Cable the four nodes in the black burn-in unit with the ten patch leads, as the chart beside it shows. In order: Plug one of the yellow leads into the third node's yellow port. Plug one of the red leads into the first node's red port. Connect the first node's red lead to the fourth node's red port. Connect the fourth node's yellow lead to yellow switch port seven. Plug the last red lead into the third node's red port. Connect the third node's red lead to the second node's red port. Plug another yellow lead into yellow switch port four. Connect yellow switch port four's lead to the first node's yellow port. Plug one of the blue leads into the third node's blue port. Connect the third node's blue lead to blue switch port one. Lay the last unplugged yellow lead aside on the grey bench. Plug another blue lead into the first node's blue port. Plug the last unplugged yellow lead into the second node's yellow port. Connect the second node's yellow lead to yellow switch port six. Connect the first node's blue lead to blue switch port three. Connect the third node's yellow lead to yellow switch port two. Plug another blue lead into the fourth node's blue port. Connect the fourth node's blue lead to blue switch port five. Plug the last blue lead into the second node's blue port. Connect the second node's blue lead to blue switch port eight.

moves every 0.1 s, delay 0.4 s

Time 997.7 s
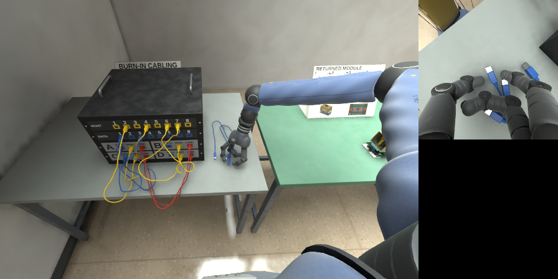C546 R528690388475592468426503568002t500480670i515533678m485475619e633565361 E486546

hold
hold
R500499502
R501499506
R502499507
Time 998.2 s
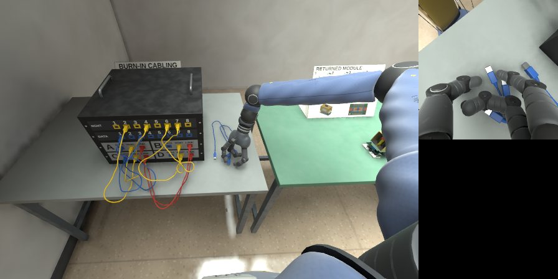C546 R528690388475592468426503568001t500476669i515525678m485475619e633565361 E486546

R502499507
R502499507
R501498506i500501500
R499494501498500500500i500502500
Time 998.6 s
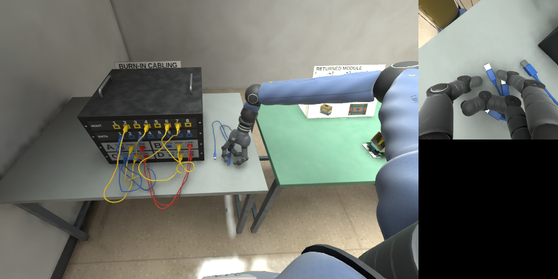C546 R528690390475592468426503568000t500477669i515524678m485475619e632565361 E486546

R496490496496501500500
R496490495490501500500i500501500
R497493497485501501500i500499500
R497495499482501502500e474504514
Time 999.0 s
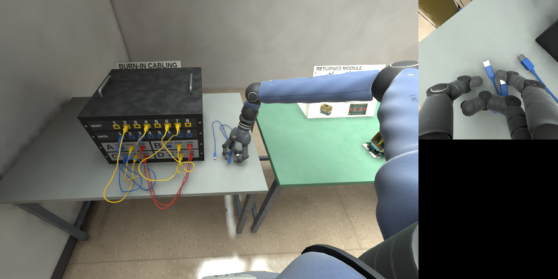C546 R529690393475591468426503568000t500477669i515524678m485475619e631565362 E486546

R497495499482502502500e471503517
R497495499484501501500e469499516
R498496498487501501500e472497515
Re482496510
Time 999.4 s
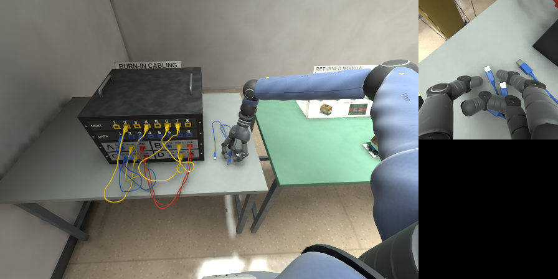C546 R528687391473585454427514567000t500477669i515525678m485475619e627566365 E486546

R499498499498500500500
hold
hold
hold
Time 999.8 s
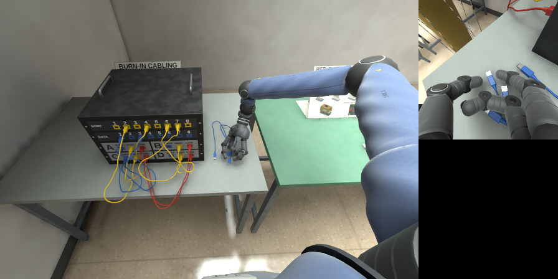C546 R528686391470572438428526565000t500477669i515524678m485475619e617566370 E486546

hold
R501504500499498500500e488500506
R503510502498497500500e478495511
R502511502499497500500
R501509501
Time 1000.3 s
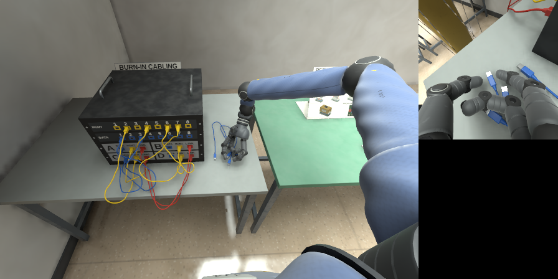C546 R527687391470572437428527564000t500477669i515524678m485475619e615566371 E486546

hold
R500501498
hold
hold
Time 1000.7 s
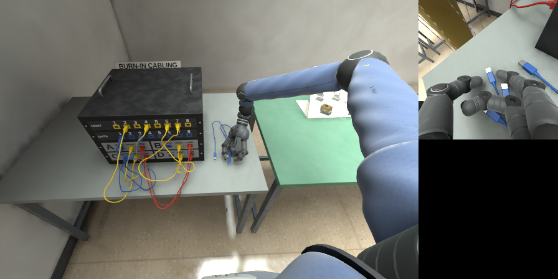C546 R528689392472571435426527562000t500477669i515524678m485475619e610563374 E486546

hold
Ri500501500
R499500498i500502501
hold
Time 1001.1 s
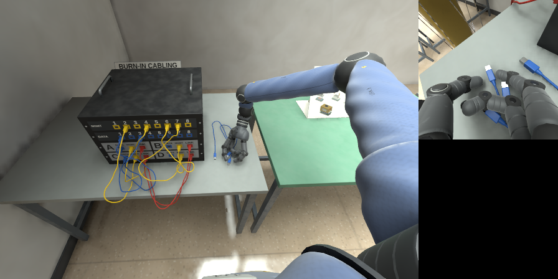C546 R529691392472571435426527561000t500477669i515524678m485475619e609564374 E486546

Ri500503501
Ri500504502
Ri500505502
Rt500513499i500504502
Rt500518497i500494500
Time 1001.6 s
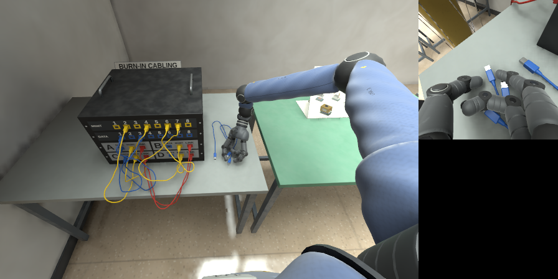C546 R529691392472571435426527561000t500477669i515524678m485475619e609564374 E486546

Rt500518496i500482493
Rt500516496
Rt500517492i500486494
Rt500521488
Ri500484494
